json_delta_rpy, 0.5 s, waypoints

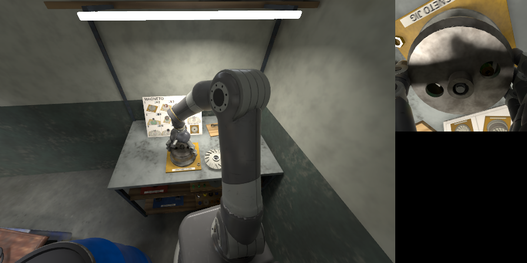R 539 102 86, 0 0 -100, 59 80 0, 146, tips 0 -87 178, 30 77 178, 0 82 178, -30 77 178. Camera 20 136 752, 69 -18 -71, -25 -97 0

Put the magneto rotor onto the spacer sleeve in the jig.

{"arm": {"position": {"x": -0.8, "y": 0.3, "z": -15.5}, "grip": 0.86, "thumb": {"thumb_x": 0.0, "thumb_y": 37.6, "thumb_z": 6.9}, "index": {"index_x": 0.0, "index_y": -20.4, "index_z": 2.2}, "middle": {"middle_x": 0.0, "middle_y": -23.0, "middle_z": 4.3}, "ring": {"ring_x": 0.0, "ring_y": -20.4, "ring_z": 2.2}}}
